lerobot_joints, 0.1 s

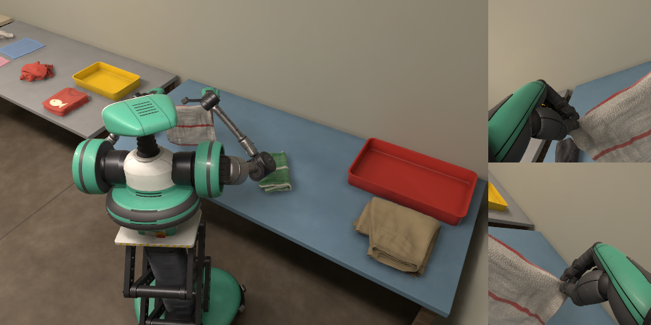R joints 51 33 -30 125 25 -86 41, 552 -112 292, 40 13 -91, 91 9 41, 0, tips 16 38 124, 22 52 126, 5 52 125, -13 47 122, -28 49 109. L joints 53 25 -34 124 15 -92 44, 546 76 292, 41 -11 -90, -91 4 -42, 0, tips 16 -40 125, 22 -51 126, 3 -54 126, -12 -47 122, -28 -49 109. Torso joints 237. Base. Camera -891 -403 1296, 73 7 -68, 6 -100 -3
{"right_j1.pos": 51.5, "right_j2.pos": 33.0, "right_j3.pos": -29.6, "right_j4.pos": 124.5, "right_j5.pos": 24.8, "right_j6.pos": -86.0, "right_j7.pos": 40.7, "right_grip.pos": 0, "right_thumb_x.pos": 16.5, "right_thumb_y.pos": 38.1, "right_thumb_z.pos": 124.3, "right_index_x.pos": 21.5, "right_index_y.pos": 51.8, "right_index_z.pos": 126.0, "right_middle_x.pos": 4.9, "right_middle_y.pos": 52.1, "right_middle_z.pos": 125.0, "right_ring_x.pos": -12.5, "right_ring_y.pos": 47.2, "right_ring_z.pos": 122.0, "right_little_x.pos": -27.8, "right_little_y.pos": 48.5, "right_little_z.pos": 109.3, "left_j1.pos": 52.8, "left_j2.pos": 25.2, "left_j3.pos": -34.2, "left_j4.pos": 124.3, "left_j5.pos": 14.9, "left_j6.pos": -91.9, "left_j7.pos": 44.0, "left_grip.pos": 0, "left_thumb_x.pos": 15.8, "left_thumb_y.pos": -39.8, "left_thumb_z.pos": 125.0, "left_index_x.pos": 21.9, "left_index_y.pos": -51.0, "left_index_z.pos": 125.9, "left_middle_x.pos": 3.1, "left_middle_y.pos": -53.8, "left_middle_z.pos": 126.0, "left_ring_x.pos": -12.3, "left_ring_y.pos": -47.0, "left_ring_z.pos": 121.8, "left_little_x.pos": -27.9, "left_little_y.pos": -49.4, "left_little_z.pos": 109.2, "t1.pos": 237.1, "forward.pos": 0.0, "left.pos": 0.0, "turn_left.pos": 0.0}

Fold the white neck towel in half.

{"right_j1.pos": 50.5, "right_j2.pos": 33.7, "right_j3.pos": -29.1, "right_j4.pos": 127.1, "right_j5.pos": 24.8, "right_j6.pos": -87.2, "right_j7.pos": 41.6, "right_grip.pos": 0, "right_thumb_x.pos": 21.8, "right_thumb_y.pos": 80.4, "right_thumb_z.pos": 98.0, "right_index_x.pos": 18.1, "right_index_y.pos": 24.8, "right_index_z.pos": 111.5, "right_middle_x.pos": 5.0, "right_middle_y.pos": 41.5, "right_middle_z.pos": 119.1, "right_ring_x.pos": -12.5, "right_ring_y.pos": 48.0, "right_ring_z.pos": 121.9, "right_little_x.pos": -27.8, "right_little_y.pos": 48.5, "right_little_z.pos": 109.3, "left_j1.pos": 52.2, "left_j2.pos": 25.6, "left_j3.pos": -34.3, "left_j4.pos": 126.8, "left_j5.pos": 14.6, "left_j6.pos": -93.5, "left_j7.pos": 44.7, "left_grip.pos": 0, "left_thumb_x.pos": 21.7, "left_thumb_y.pos": -84.3, "left_thumb_z.pos": 97.7, "left_index_x.pos": 18.3, "left_index_y.pos": -25.1, "left_index_z.pos": 112.5, "left_middle_x.pos": 4.9, "left_middle_y.pos": -39.9, "left_middle_z.pos": 118.5, "left_ring_x.pos": -12.2, "left_ring_y.pos": -47.8, "left_ring_z.pos": 121.6, "left_little_x.pos": -27.8, "left_little_y.pos": -49.4, "left_little_z.pos": 109.2, "t1.pos": 237.5, "forward.pos": 0.1, "left.pos": 0.2, "turn_left.pos": 0.0}
